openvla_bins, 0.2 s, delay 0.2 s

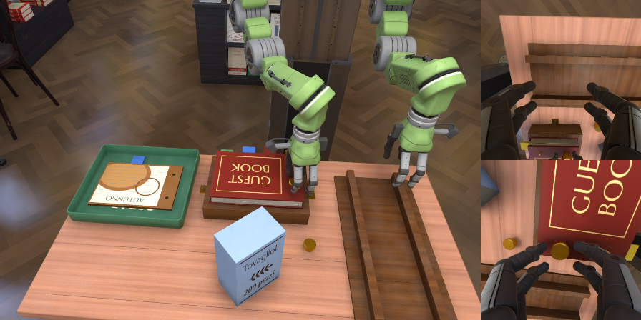R 151 51 906, 1 72 69, -10 -69 72, 40, tips 19 -28 146, 18 28 147, -18 28 147, -18 -28 146. L 396 21 878, 0 72 70, -8 70 -71, 79, tips 18 48 146, 18 -48 146, -18 -48 147, -18 48 146. Base. Camera 1609, 0 -72 -69

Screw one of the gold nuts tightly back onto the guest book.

128 126 132 128 97 98 59 128 135 128 128 121 128 128 122 128 128 134 128 128 128 128 128 128 128 161 128 128 128 128 128 128 128 128 128 128 128 128 128 128 128
